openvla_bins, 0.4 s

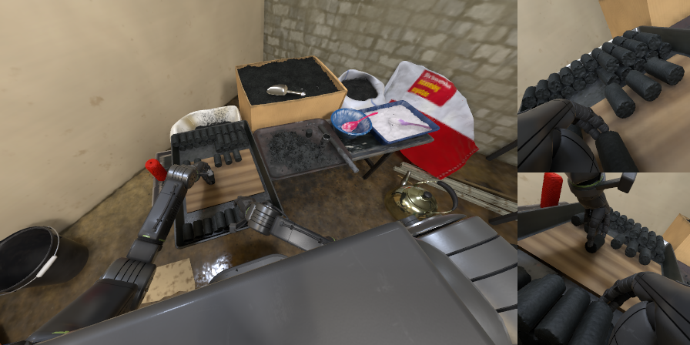R -71 152 643, -25 59 76, -29 -80 52, 60, tips 12 3 105, 20 75 106, 5 75 106, -9 35 48, -18 35 43. L -218 14 753, 25 47 85, 28 80 -53, 60, tips 13 -3 105, 20 -75 106, 6 -75 105, -9 -34 55, -18 -33 50. Base. Camera 682, 0 -55 -84

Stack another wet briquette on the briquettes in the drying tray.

128 124 122 128 128 128 218 128 123 128 128 133 128 128 133 128 128 128 129 128 128 129 128 126 125 128 127 127 139 128 126 129 128 125 128 128 126 128 128 129 126 129 128 127 128 128 128
